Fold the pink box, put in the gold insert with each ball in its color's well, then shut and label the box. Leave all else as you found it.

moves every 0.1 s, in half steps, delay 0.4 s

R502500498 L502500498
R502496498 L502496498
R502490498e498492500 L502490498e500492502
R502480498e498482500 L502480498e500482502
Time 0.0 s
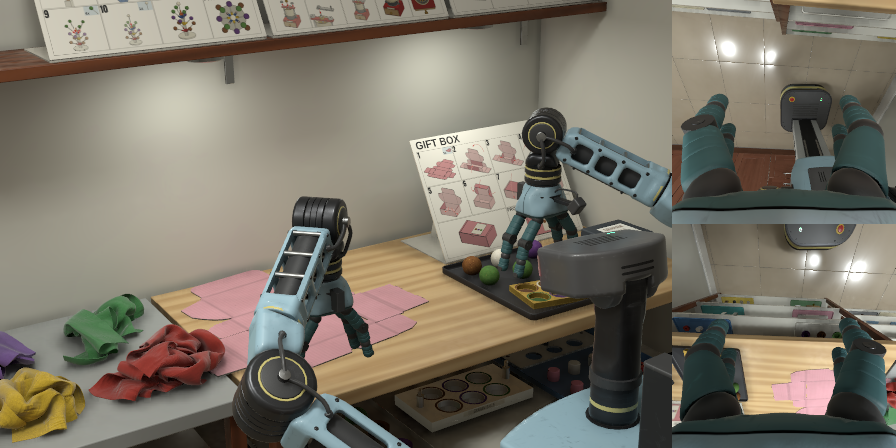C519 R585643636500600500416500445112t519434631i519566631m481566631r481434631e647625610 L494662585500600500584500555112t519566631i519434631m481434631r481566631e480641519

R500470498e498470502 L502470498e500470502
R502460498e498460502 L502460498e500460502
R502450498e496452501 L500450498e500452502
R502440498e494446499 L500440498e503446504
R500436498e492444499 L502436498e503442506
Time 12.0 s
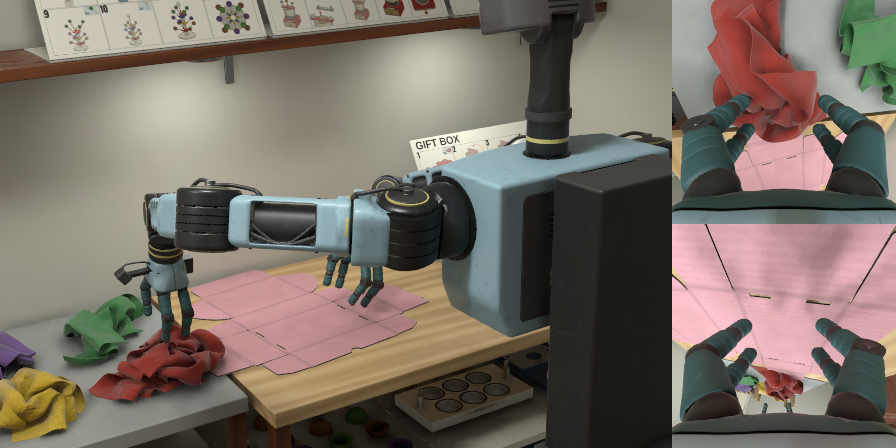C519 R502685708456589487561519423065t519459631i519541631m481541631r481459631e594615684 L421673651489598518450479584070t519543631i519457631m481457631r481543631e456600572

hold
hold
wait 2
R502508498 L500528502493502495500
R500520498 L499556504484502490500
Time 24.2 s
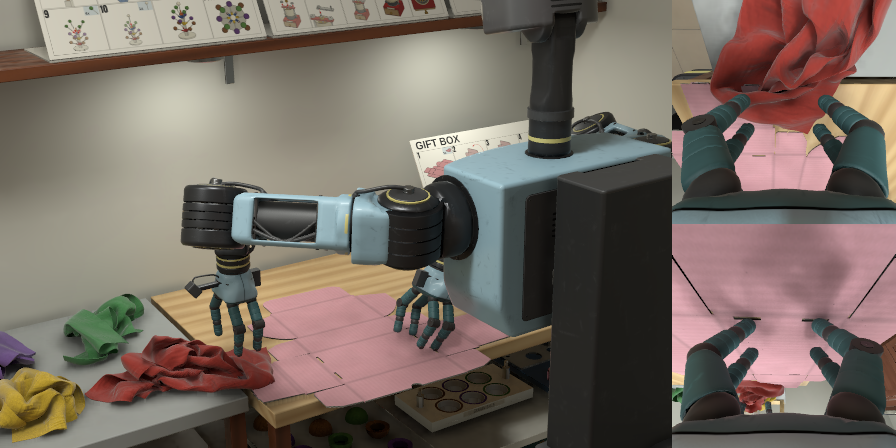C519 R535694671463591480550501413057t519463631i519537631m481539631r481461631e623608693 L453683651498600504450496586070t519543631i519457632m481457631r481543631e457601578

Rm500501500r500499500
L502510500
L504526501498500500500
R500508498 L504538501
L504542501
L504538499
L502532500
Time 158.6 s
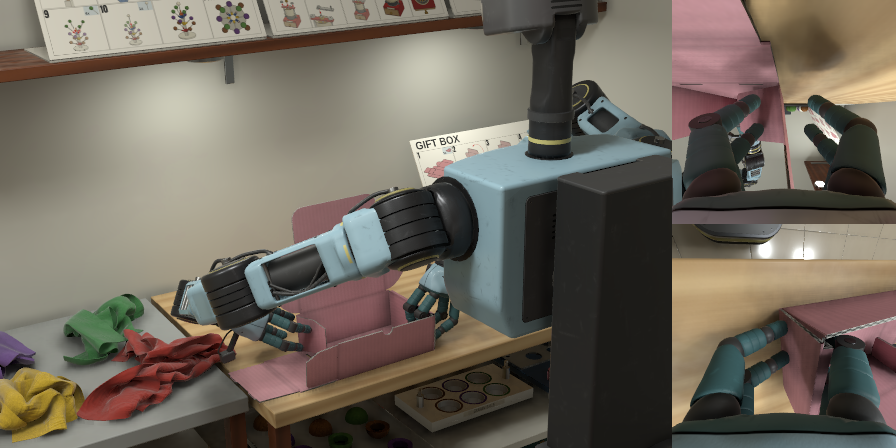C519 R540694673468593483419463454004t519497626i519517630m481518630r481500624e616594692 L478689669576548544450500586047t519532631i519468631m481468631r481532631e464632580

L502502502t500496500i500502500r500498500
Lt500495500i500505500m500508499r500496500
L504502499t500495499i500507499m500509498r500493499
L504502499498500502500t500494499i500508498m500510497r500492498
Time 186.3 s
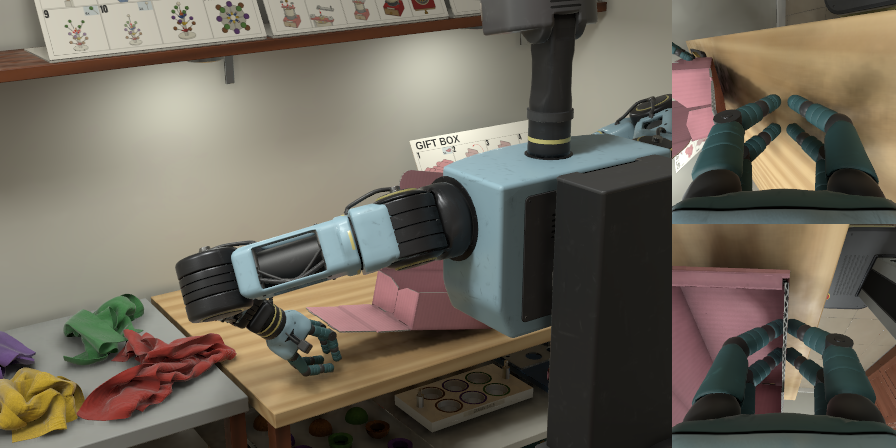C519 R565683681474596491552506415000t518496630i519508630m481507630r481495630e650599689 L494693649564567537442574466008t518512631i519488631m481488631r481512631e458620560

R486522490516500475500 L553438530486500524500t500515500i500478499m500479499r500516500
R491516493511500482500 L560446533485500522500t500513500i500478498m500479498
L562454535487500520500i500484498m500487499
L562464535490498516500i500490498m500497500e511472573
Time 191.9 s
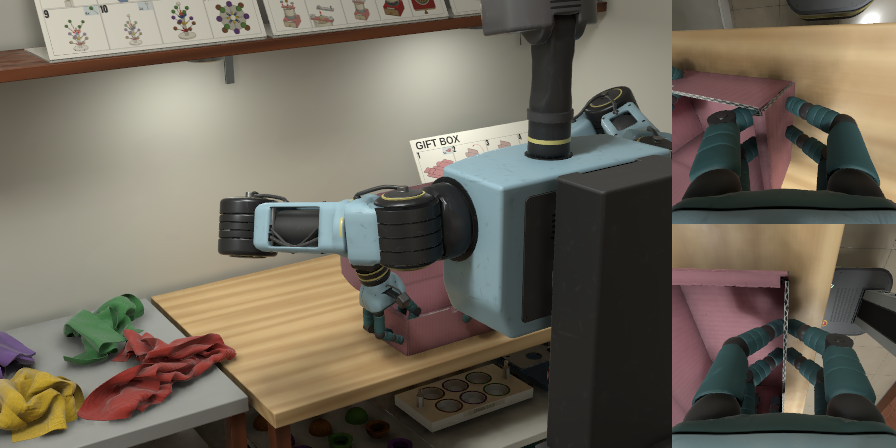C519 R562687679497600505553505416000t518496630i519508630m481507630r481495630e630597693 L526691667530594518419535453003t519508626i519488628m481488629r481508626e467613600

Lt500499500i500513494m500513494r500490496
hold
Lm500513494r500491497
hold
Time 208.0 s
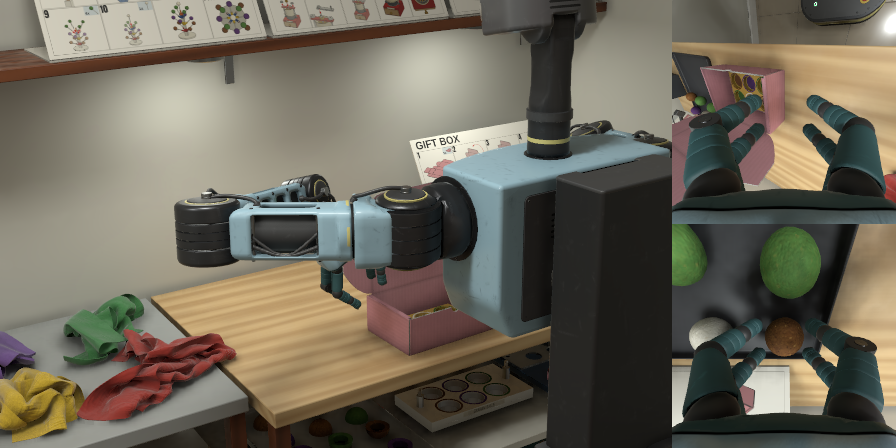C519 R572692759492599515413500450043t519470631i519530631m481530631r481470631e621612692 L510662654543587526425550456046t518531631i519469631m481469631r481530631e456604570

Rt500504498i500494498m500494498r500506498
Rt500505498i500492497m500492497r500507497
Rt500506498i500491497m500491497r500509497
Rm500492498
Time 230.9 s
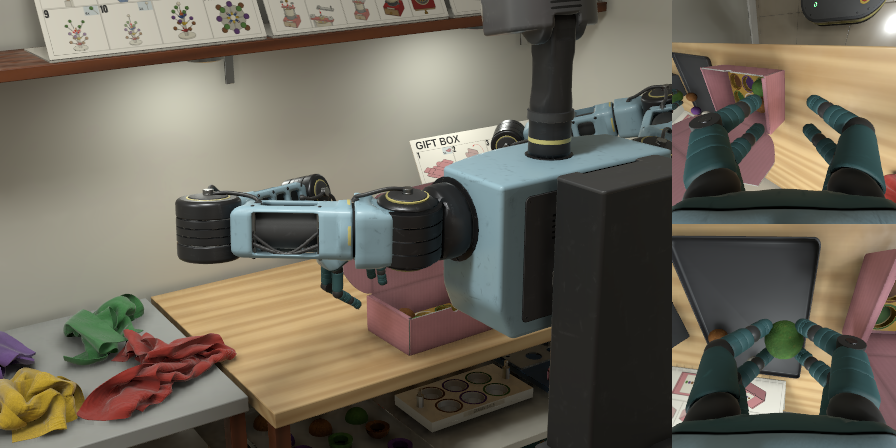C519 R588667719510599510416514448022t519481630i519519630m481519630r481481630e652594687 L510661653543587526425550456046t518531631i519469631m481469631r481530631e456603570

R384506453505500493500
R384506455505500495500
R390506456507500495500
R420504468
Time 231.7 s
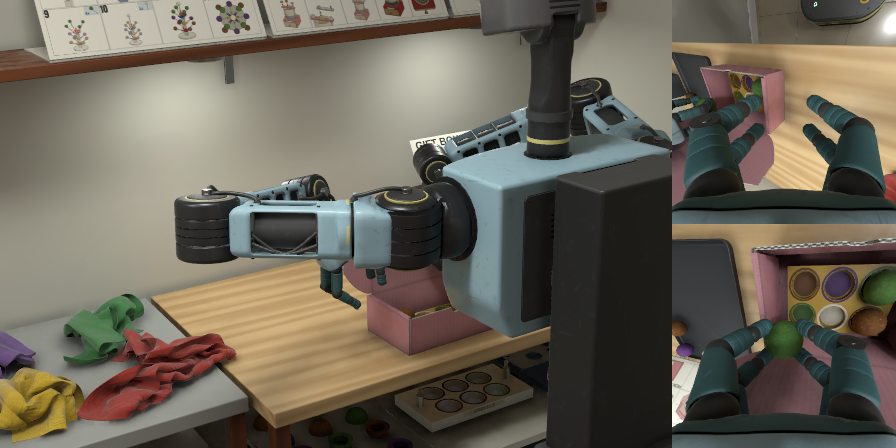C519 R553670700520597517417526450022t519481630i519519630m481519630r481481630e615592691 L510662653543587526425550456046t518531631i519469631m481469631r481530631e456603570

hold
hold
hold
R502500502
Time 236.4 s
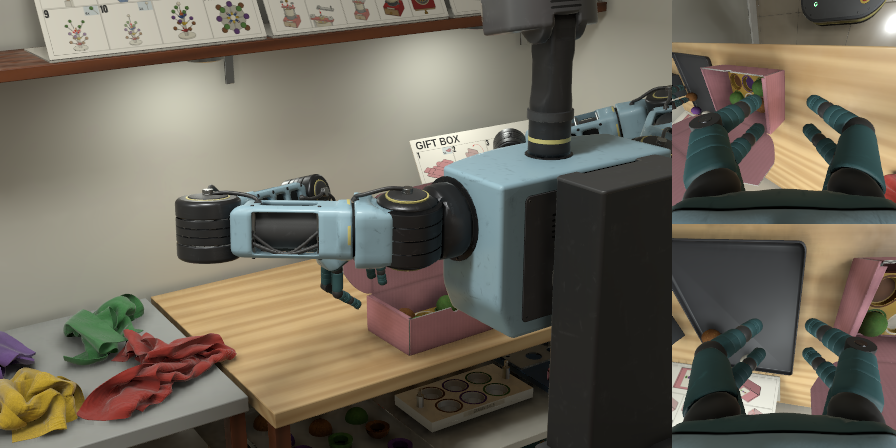C519 R589669717505598517415513449043t519470631i519530631m481530631r481470631e655594686 L510661653543587526425550456046t518531631i519469631m481469631r481530631e456603570

R581524621501500510500
R581522621501500510500
R576520614501500510500
R555514583
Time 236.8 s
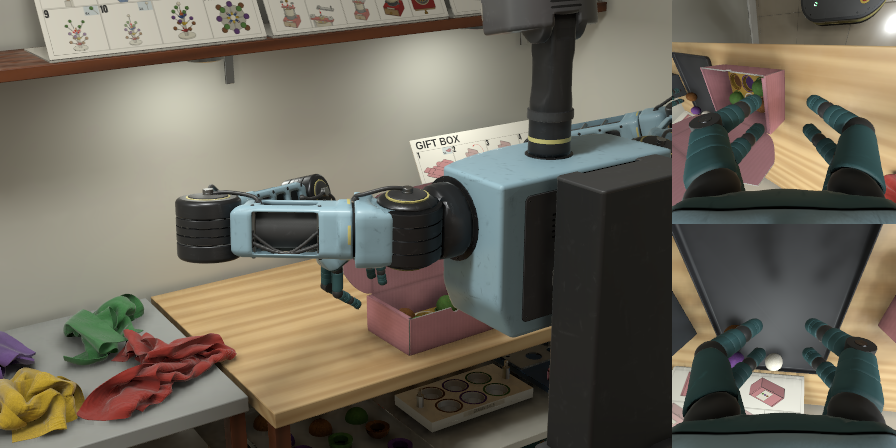C519 R603672736498599515415507448043t519470631i519530631m481530631r481470631e663598682 L510662654543587526425550456046t518531631i519469631m481469631r481530631e456603570

R531508544503500504500
R510502515
hold
hold
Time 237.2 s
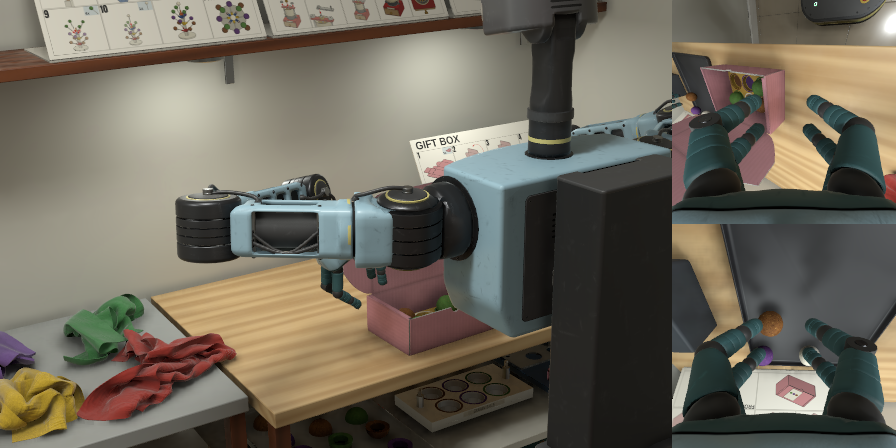C519 R616676755492599514415501447043t519470631i519530631m481530631r481470631e660601684 L510661654543587526425550456046t518531631i519469631m481469631r481530631e456603570

hold
hold
hold
R497498496
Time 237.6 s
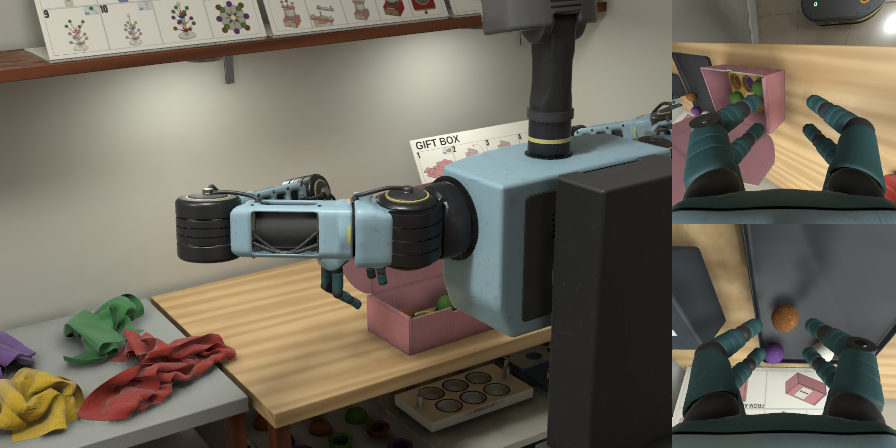C519 R619677759491599515415500447043t519470631i519530631m481530631r481470631e658602685 L510661653543587526425550456046t518531631i519469631m481469631r481530631e456603570

hold
hold
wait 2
R496524501
R494550503
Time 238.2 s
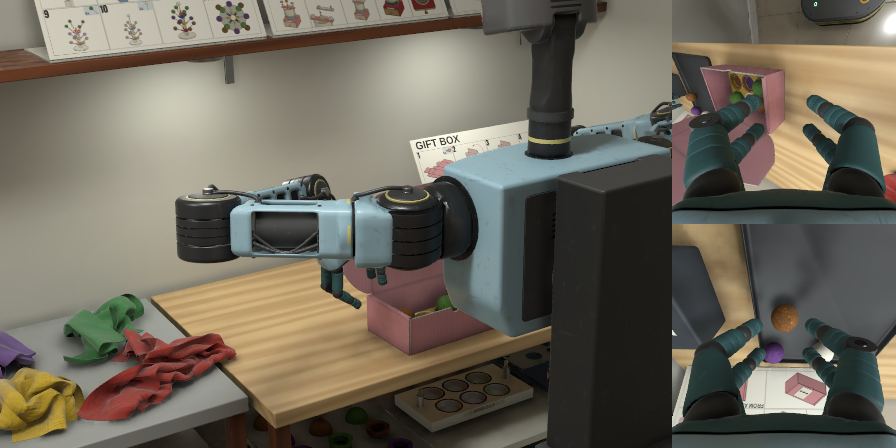C519 R618677759491598515415501447043t519470631i519530631m481530631r481470631e658602685 L510662654543587526425550456046t518531631i519469631m481469631r481530631e456603570

R492564503500498502500e470518517
R495558505
R495550505
R497542505
R498530500
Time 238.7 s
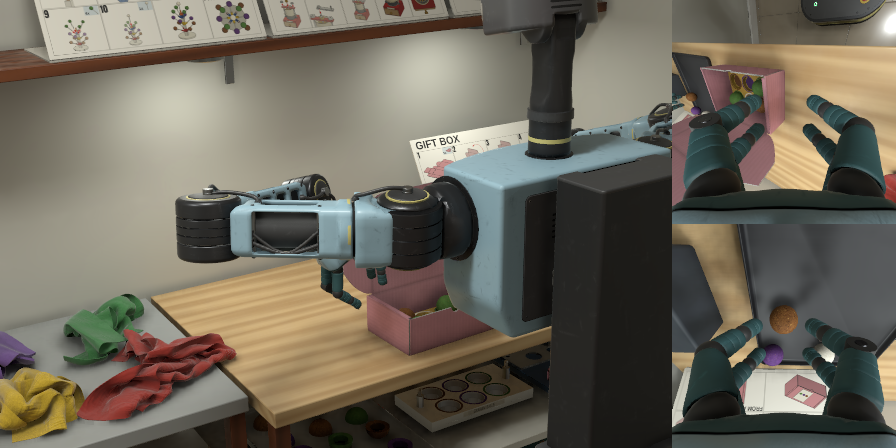C519 R618679759491598515415501447043t519470631i519530631m481530631r481470631e657603686 L510661653543587526425550456046t518531631i519469631m481469631r481530631e456603570

hold
R500504498
Rt500506500i500494500m500494500r500505500
Rt500512500i500488500m500488500r500512500
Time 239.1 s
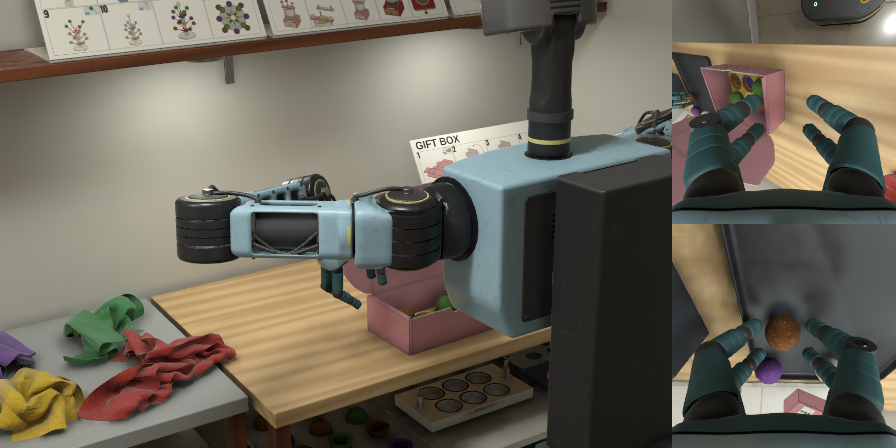C519 R617689760490598515415500447043t519470631i519530631m481530631r481470631e652606688 L510662654543587526425550456046t518531631i519469631m481469631r481530631e456603570

Rt500513500i500488500
Rt500506499i500490500m500490500r500510500
Rt500500499i500501500m500501500r500504500
Rt500505499i500496499m500496499r500503499
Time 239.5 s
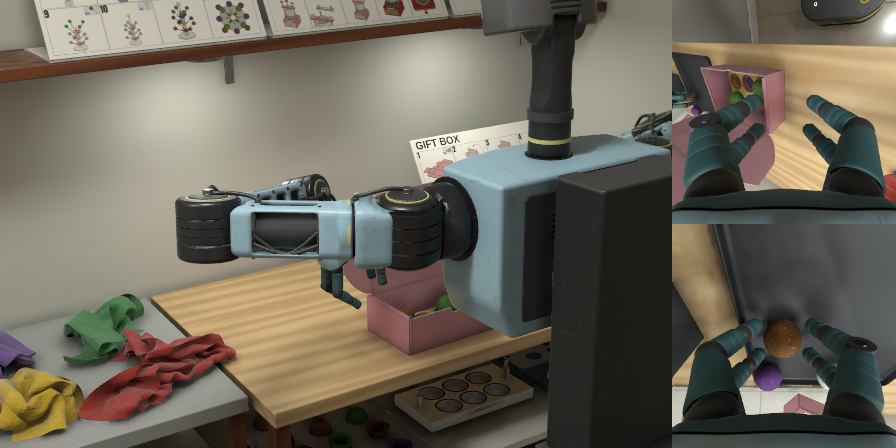C519 R617692761490598515415500447041t519472631i519529631m481529631r481471631e651607688 L510661654543587526425550456046t518531631i519469631m481469631r481530631e456603570

Rt500509498i500491497m500491497r500507497
Rt500508498i500490497
Rt500506498
Ri500490497
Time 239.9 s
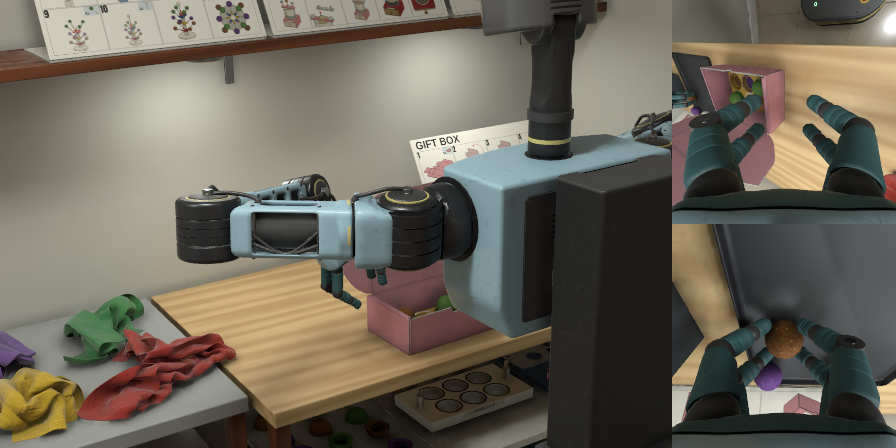C519 R617692761490598515415500447025t519479631i519521632m481521632r481480631e651607688 L510661654543587526425550456046t518531631i519469631m481469631r481530631e456603570

Rm500491497
hold
hold
hold
hold
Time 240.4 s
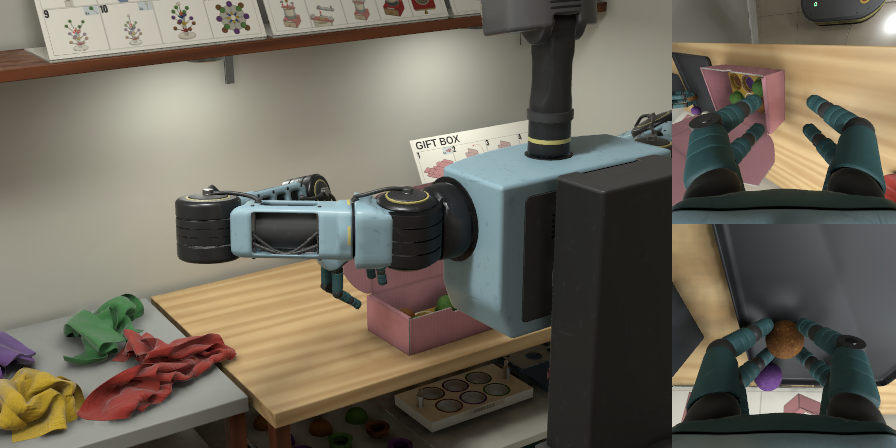C519 R617692761490598515415500447022t519482631i519520631m481521631r481481630e651607688 L510662654543587526425550456046t518531631i519469631m481469631r481530631e456603570

R501496496
hold
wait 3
R499456496
R499416496
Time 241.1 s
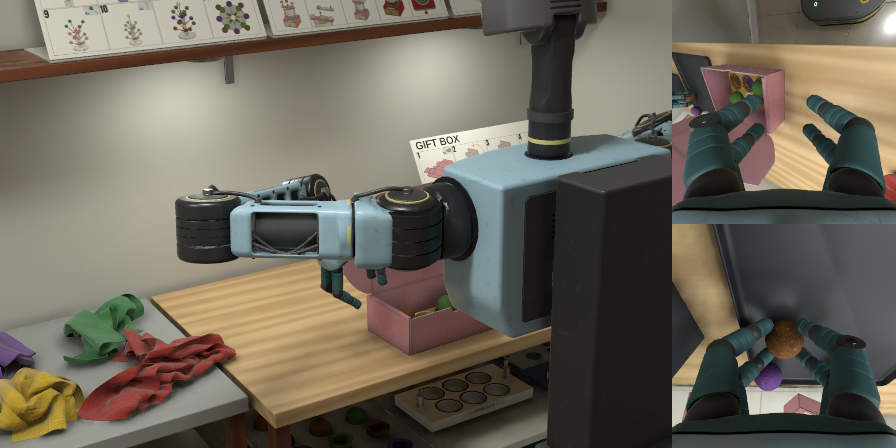C519 R617692761490598515415500447022t519482631i519520631m481520631r481481630e652607688 L510661654543587526425550456046t518531631i519469631m481469631r481530631e456603570

R499382490
R495374483500500498500i500490496m500491497r500507498
R482384458499500496500t499507498i500488496m500489497r500508498
R464404435499502492500t499508497m500488496r500510497
R447438407499502490500
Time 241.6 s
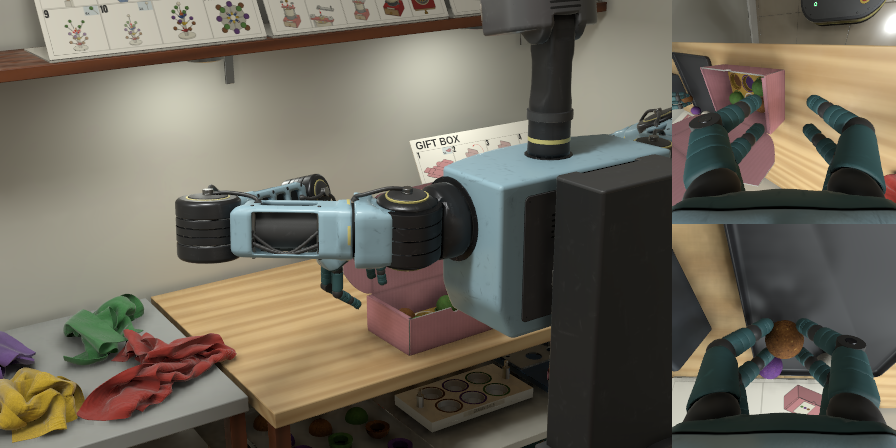C519 R617684761490598515415500447022t519482631i519520631m481520631r481481630e654605687 L510662654543587525425550456046t518531631i519469631m481469631r481530631e456603570

R435468391498502488500i500488496
R429492381498500488500t500508498
R427504378498500486500e496484501
R425508376498500486500
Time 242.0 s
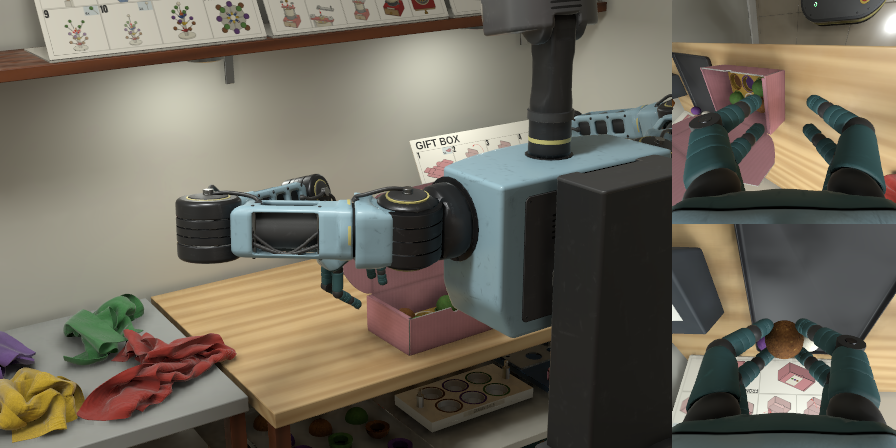C519 R614667754493598516415502447022t519482631i519520631m481520631r481481630e660598684 L510661654543587526425550456046t518531631i519469631m481469631r481530631e456603570

R425510376498500486500
R421510378498500488500
R417512381498502488500
R411510390498502488500
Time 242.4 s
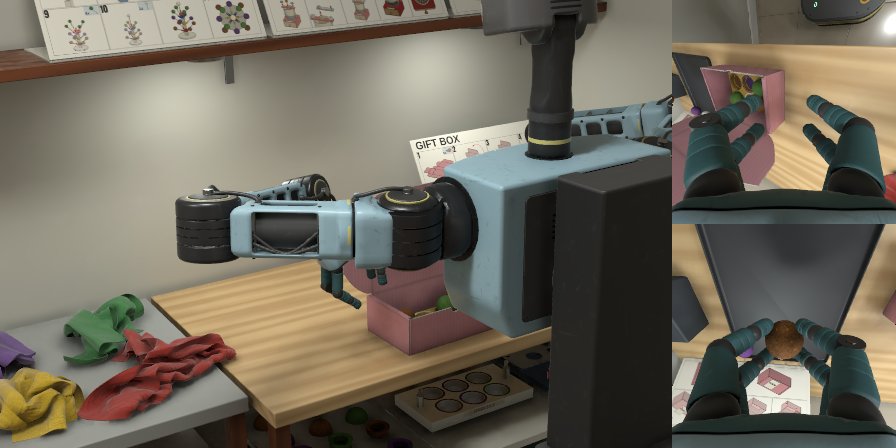C519 R603665736500599516415508448022t519482631i519520631m481520631r481481630e663597681 L510661654543587526425550456046t518531631i519469631m481469631r481530631e456603570

R406510399498500486500
R401508410498500488500e384478536
R398508414498500488500
R395508419498500488500
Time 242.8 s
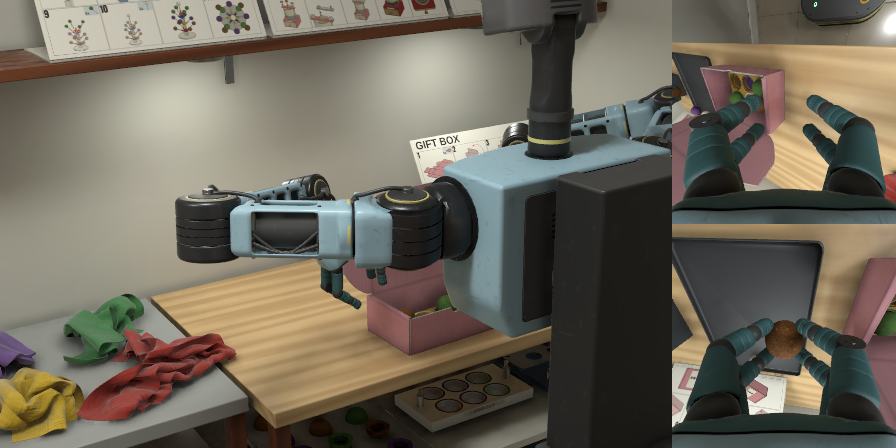C519 R590667717507598516416514448022t519482631i519520631m481520631r481481630e658594684 L510662653543587526425550456046t518531631i519469631m481469631r481530631e456603570

R395508419498500488500
R395508421498500488500
R400506426499500490500
R427504446
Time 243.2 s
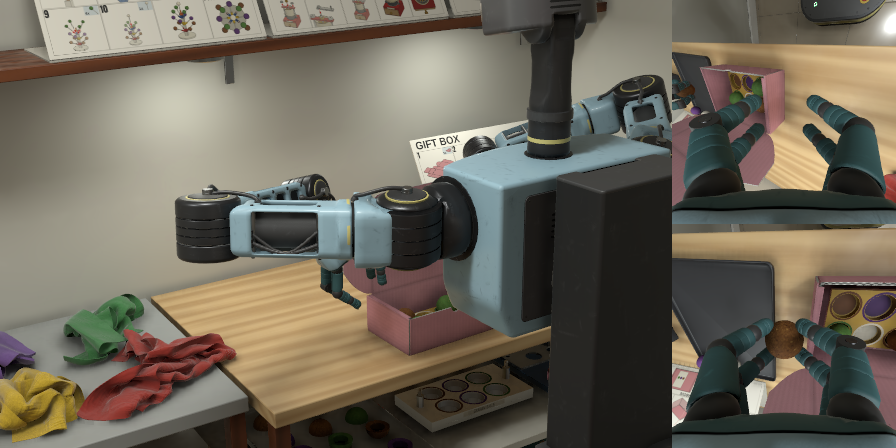C519 R574669703515598515417521449022t519482631i519520631m481520631r481481630e641591690 L510662654543587526425550456046t518531631i519469631m481469631r481530631e456603570

R461502468500500498500
hold
hold
hold
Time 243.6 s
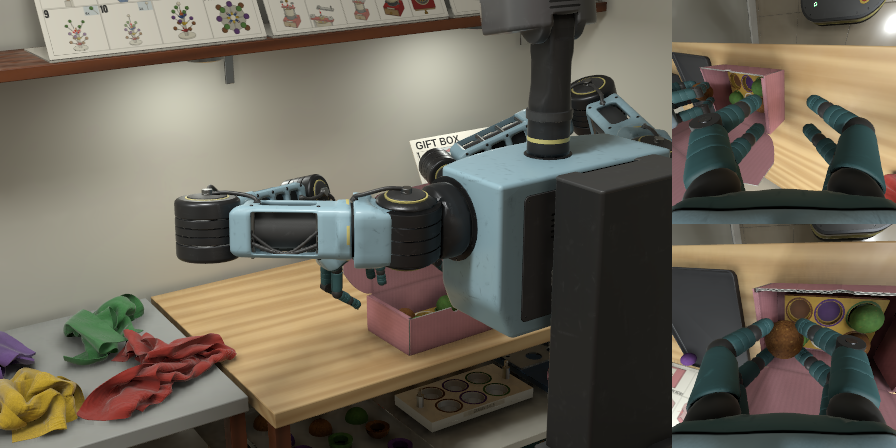C519 R557670690522596514418526449022t519482631i519520631m481520631r481481630e619591692 L510662653543587526425550456046t518531631i519469631m481469631r481530631e456603570

hold
hold
hold
R504500501
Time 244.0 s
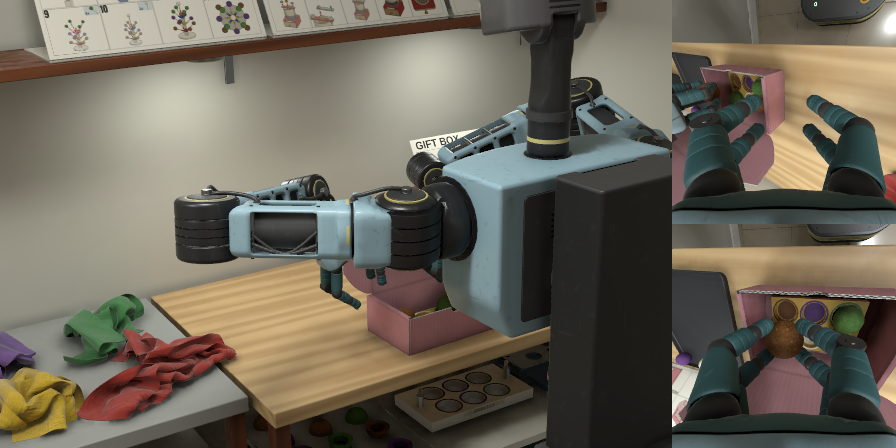C519 R554670688523596515418527449022t519482631i519520631m481520631r481481630e613591691 L510661653543587526425550456046t518531631i519469631m481469631r481530631e456603570

hold
hold
hold
hold
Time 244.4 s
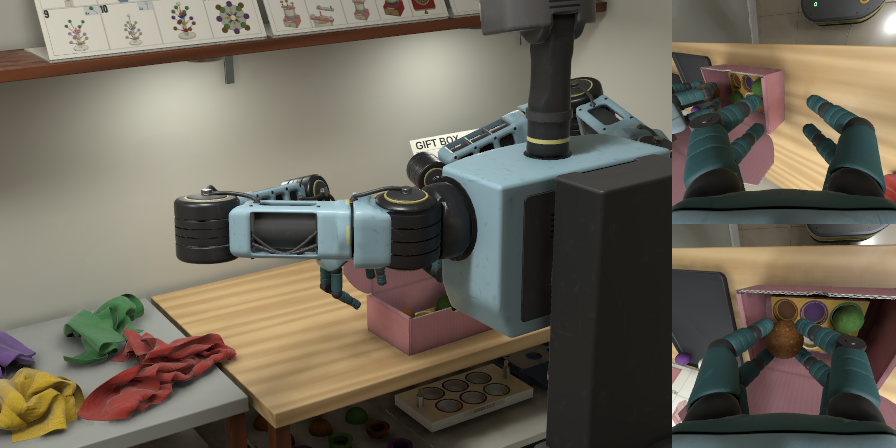C519 R554670688522596514418527449022t519482631i519520631m481520631r481481630e613591691 L510662653543587526425550456046t518531631i519469631m481469631r481530631e456603570

R507528505
R514558510
R520586515
R524594514500502500500
R522584513
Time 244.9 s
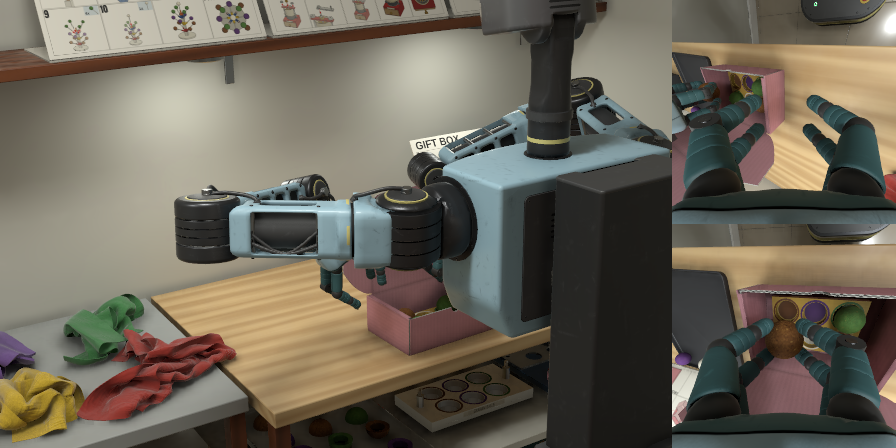C519 R554670688522596514418527449022t519482631i519520631m481520631r481481630e614591691 L510662653543587526425550456046t518531631i519469631m481469631r481530631e456603570

R520566509t500506498i501491497m501491497r501507498e494528501
R513540504t500502499i500497499m500497499r500502499
Rt500499500i500501500m500501500r500499500
Rt500497500i500503500m500503500r500497500
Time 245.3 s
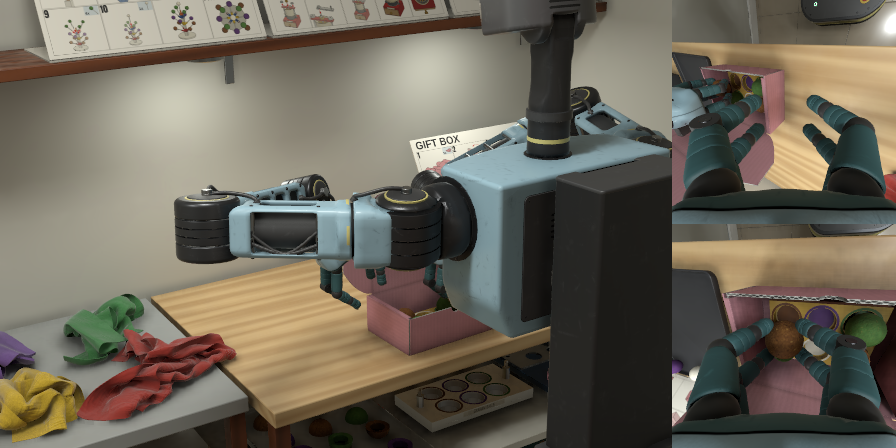C519 R557682690523596514418527449022t519482631i519520631m481520631r481481630e614597692 L510662653543587526425550456046t518531631i519469631m481469631r481530631e456603570

Rt500495500i500505500m500505500r500495500
Rt500493500i500506500m500507500r500493500
Ri500504500m500504500r500496500
Rt499498500i500502500m500501500
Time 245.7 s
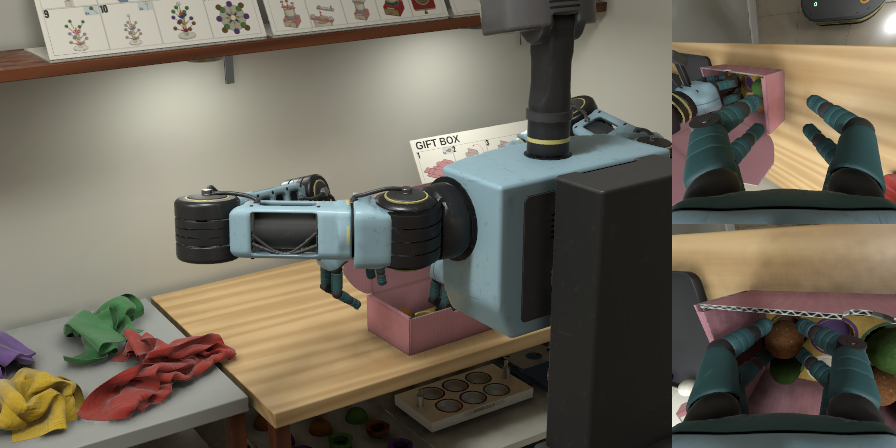C519 R559690692523596514418527449024t519481631i519521631m481521631r481480631e613600692 L510662653543587526425550456046t518531631i519469631m481469631r481530631e456603570

hold
hold
R495468495
R486436490
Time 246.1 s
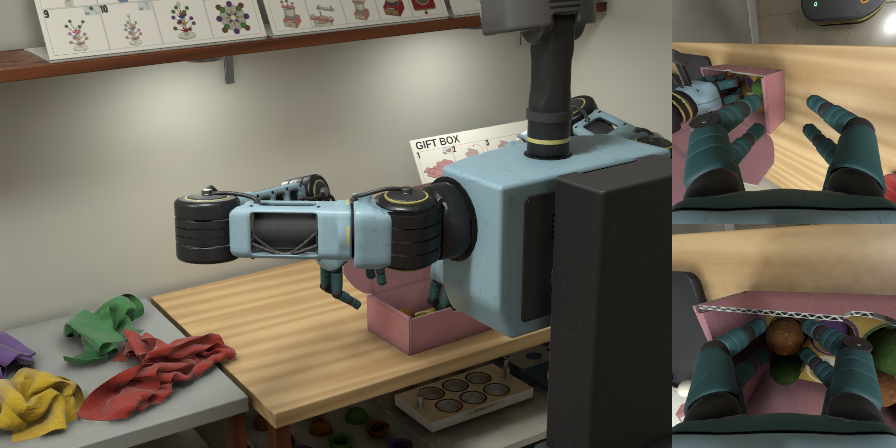C519 R559690692523596514418527449036t519474631i519526631m481526631r481474631e613600692 L510662653543587526425550456046t518531631i519469631m481469631r481530631e456603570

R480410485
R479402483
R479402483
R486406490t500496500i500504500m500504500r500496500
R525434516503498506500
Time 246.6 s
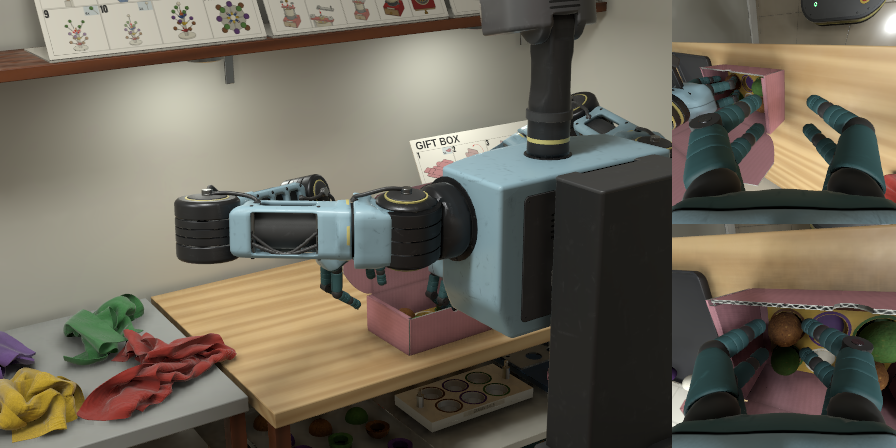C519 R558685691523596514418527449036t518474631i519526631m481526631r481474631e614599692 L510662654543587526425550456046t518531631i519469631m481469631r481530631e456603570

R570464546506498511500
R608490571507498517500
R626500582507498519500e659504492
R626506586507498519500e657510478
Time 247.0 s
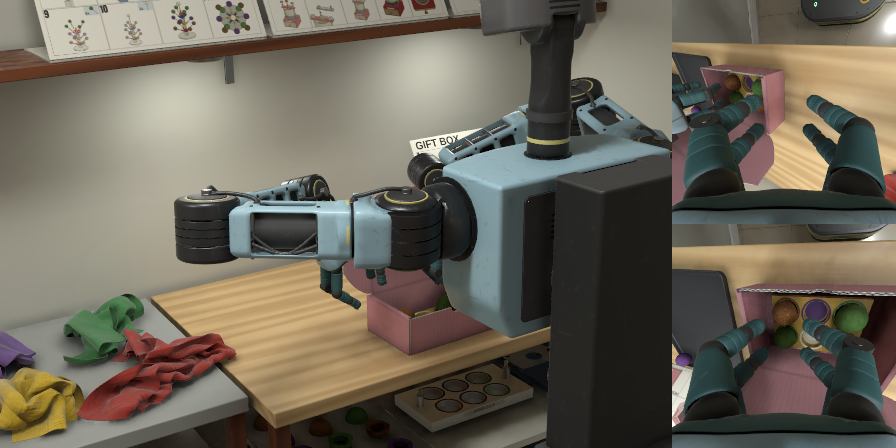C519 R554669689522596515418527449040t518472631i519528631m481527631r481473631e614592691 L510662653543587526425550456046t518531631i519469631m481469631r481530631e456603570

R621506589507498519500
R606510597507498519500
R589514610509498519500
R565518622509498517500
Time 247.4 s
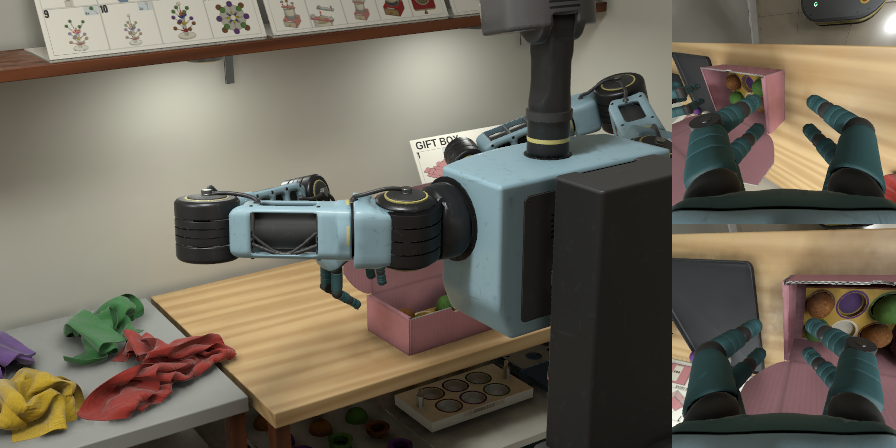C519 R570667700513598518416520449044t518470631i519530631m481530631r481471631e633590691 L510661653543587526425550456046t518531631i519469631m481469631r481530631e456603570

R546522629509498517500
R528524633509498517500
R518524635509498517500e478510513
R512524636508498515500
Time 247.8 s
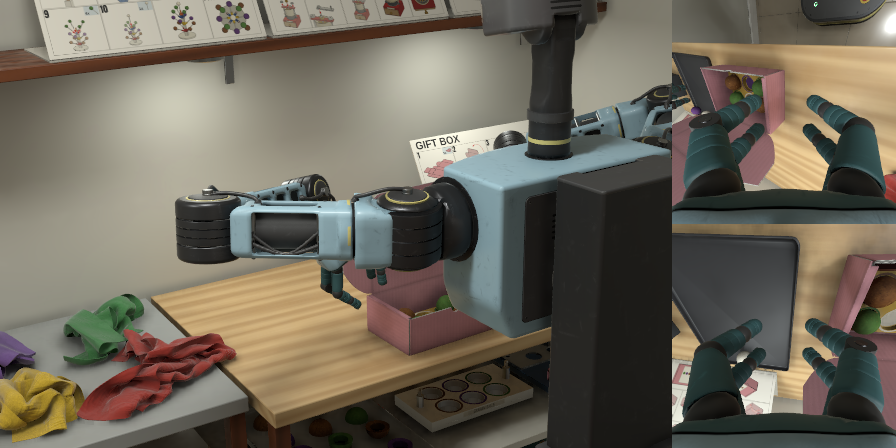C519 R586669716501598522415512448044t518470631i519530631m481530631r481470631e655594685 L510661653543587526425550456046t518531631i519469631m481469631r481530631e456603570

R512524636508498515500
R510524636509498517500
R509524628509500517500
R506516592
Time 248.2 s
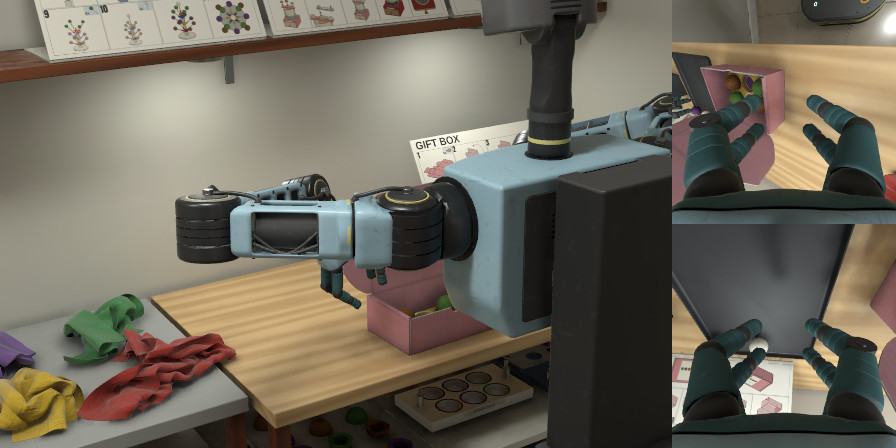C519 R591673738492597525415506448044t518470631i519530631m481530631r481470631e658597685 L510661654543587526425550456046t518531631i519469631m481469631r481530631e456603570

R502508550
R498500516
R498498502504500501500
hold
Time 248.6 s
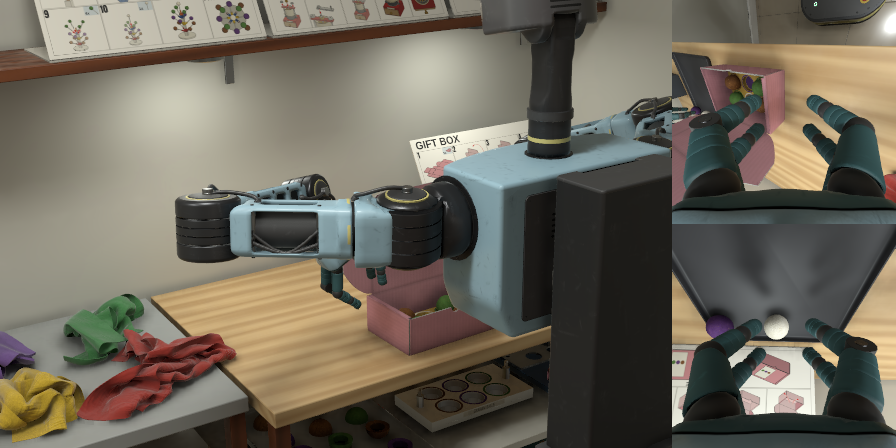C519 R593676757484595527415501447044t518470631i519530631m481530631r481470631e650600688 L510662654543587526425550456046t518531631i519469631m481469631r481530631e456603570

hold
hold
R494524503
R489548508
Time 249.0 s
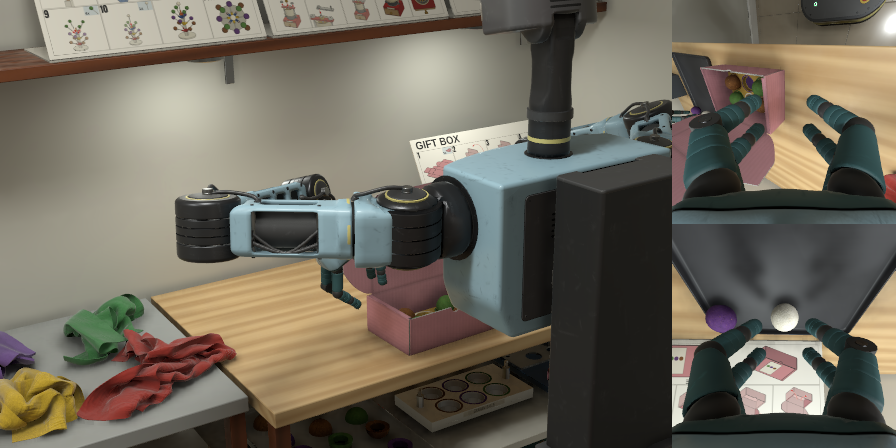C519 R593678764482594529415500447044t518470631i519530631m481530631r481470631e647602690 L510661654543587526425550456046t518531631i519469631m481469631r481530631e456603570

R488560512
R488558512500500498500
R490550512
R491542509
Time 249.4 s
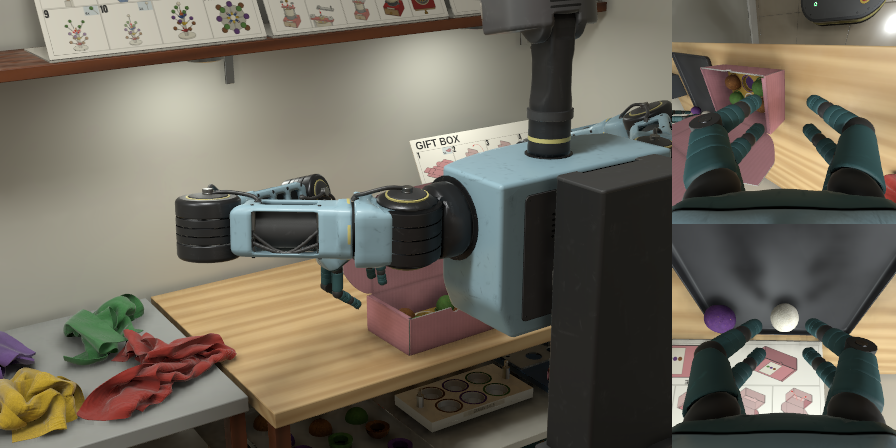C519 R593679764482594529415500447044t518470631i519530631m481530631r481470631e647602690 L510661654543587526425550456046t518531631i519469631m481469631r481530631e456603570

R495528507
hold
hold
Rt500506500i500494500m500494500r500505500
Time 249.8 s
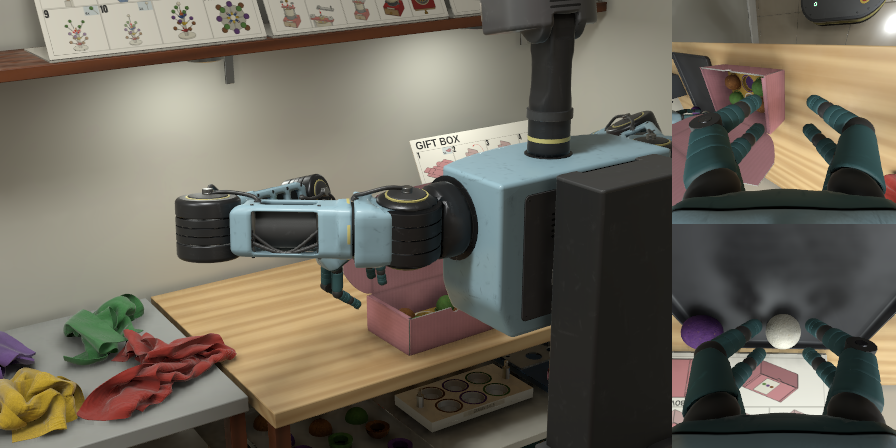C519 R591689767482594529415500447044t518470631i519530631m481530631r481470631e641608691 L510662654543587526425550456046t518531631i519469631m481469631r481530631e456603570

Rt500512500i500488500m500488500r500511500
Rt500512500i500488500r500511500
Rt500506500i500490500m500490500r500510500
Rt500500499i500501500m500501500r500504500
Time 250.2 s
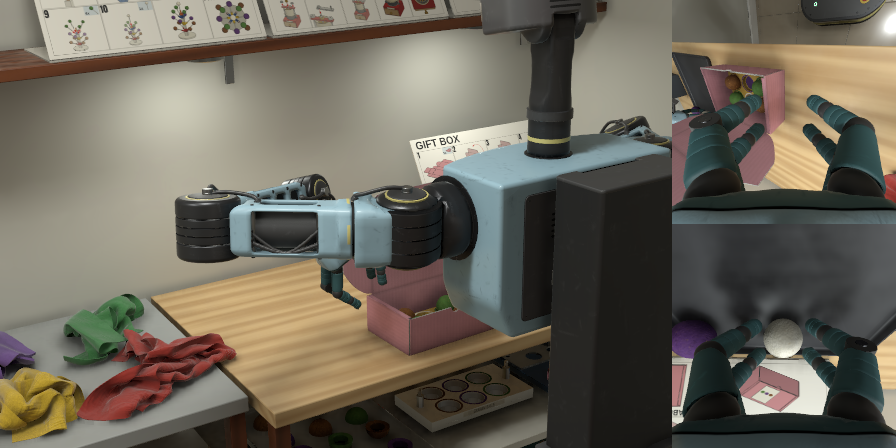C519 R590692768482594529415500447043t518470631i519530631m481530631r481470631e638610692 L510661654543587526425550456046t518531631i519469631m481469631r481530631e456603570

Rt500504498i500496498m500497498r500502499
Rt500508498i500491497m500491497r500507498
Ri500490497r500506498
Rr500506498
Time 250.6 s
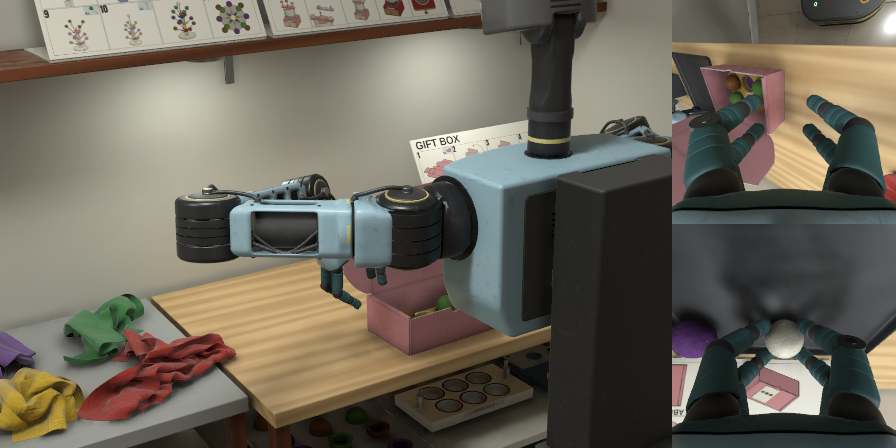C519 R590692768482594529415500447025t518479632i519521632m481521632r481480631e638610692 L510661653543587526425550456046t518531631i519469631m481469631r481530631e456603570

Rr500506498
hold
hold
hold
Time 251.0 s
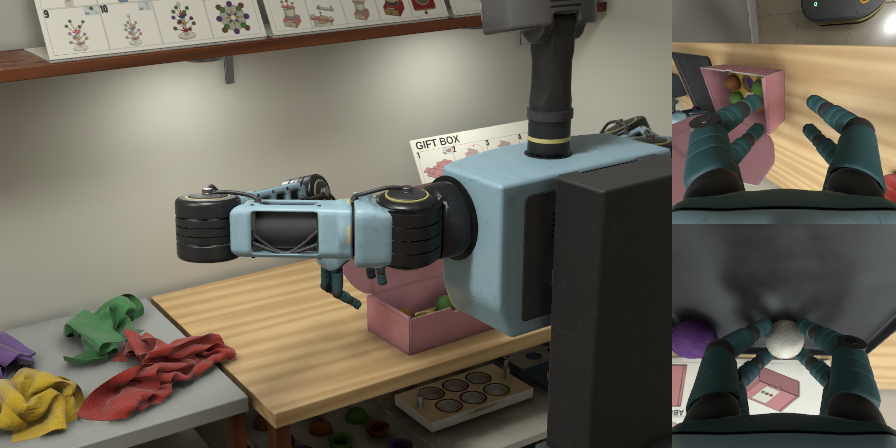C519 R590692768482594529415500447024t518480631i519520631m481520631r481481631e638610692 L510662654543587526425550456046t518531631i519469631m481469631r481530631e456603570

hold
R499496496
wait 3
R501456494
R503414491
R504380485
R504372473498500500500t500507498i500490497m500491497r500507497
R502386447496500499500i500489497m500490497r500509497e552444482
R500408417493500497500t500508497i500488496m500488496e557448477
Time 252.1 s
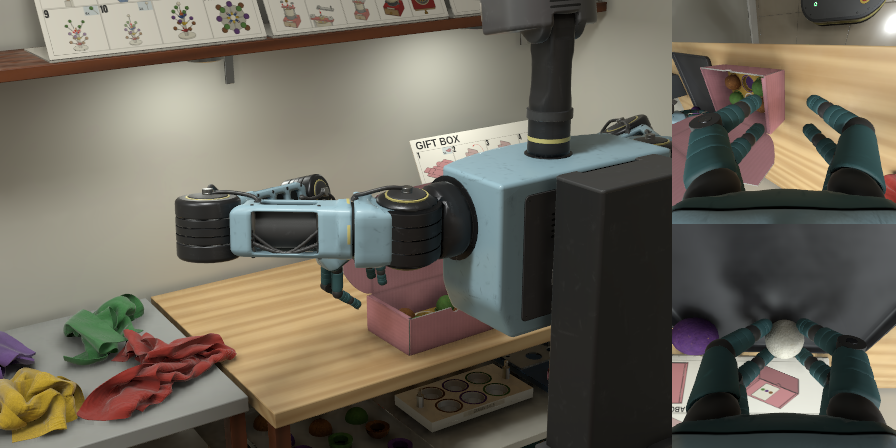C519 R590689768482594529415500447024t518480631i519520631m481520631r481481631e638610692 L510662654543587526425550456046t518531631i519469631m481469631r481530631e456603570

R497442387491500495500r500509497
R496472367489500494500i500488496
R496496355487500494500m500489497
R494506353487500494500
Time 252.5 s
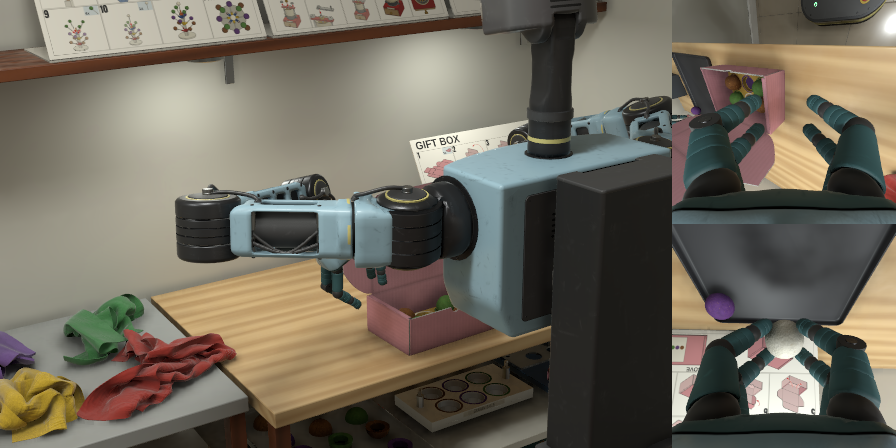C519 R590670763483594529415500447023t519481631i519520631m481520631r481481630e646600690 L510662654543587526425550456046t518531631i519469631m481469631r481530631e456603570

R492510352487500492500
R484512355487500492500
R465510362487500492500
R443510375487500492500e468484517
